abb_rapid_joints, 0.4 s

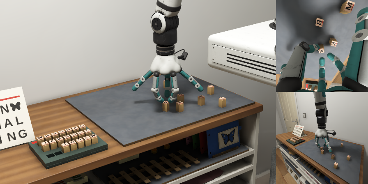R joints -9 44 118 0 18 -126, 490 72 910, -1 0 -100, -71 70 0, 34, tips 0 -25 147, 113 -36 129, 15 20 146, -15 20 147, -112 -37 129. Torso joints 840. Base. Camera -530 916 1444, 76 -54 -36, -59 -80 -4
MoveAbsJ [-9.4,43.8,118.1,0.2,18.3,-126.0], vmax, fine, tool0;
g_MoveTo 33.7;
Set_thumb [0.0,-24.7,146.8];
Set_index [112.5,-36.3,129.2];
Set_middle [14.9,20.0,146.3];
Set_ring [-14.7,20.1,146.7];
Set_little [-112.4,-36.5,129.5];
Set_torso [840.3];
Set_base [0.0,0.0,0.0];

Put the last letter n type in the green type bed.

MoveAbsJ [-9.4,45.1,117.7,-0.2,16.9,-126.2], vmax, fine, tool0;
g_MoveTo 29.3;
Set_thumb [0.0,-20.7,146.8];
Set_index [112.6,-36.3,129.2];
Set_middle [12.9,18.0,146.3];
Set_ring [-12.7,17.1,146.7];
Set_little [-112.7,-36.5,130.0];
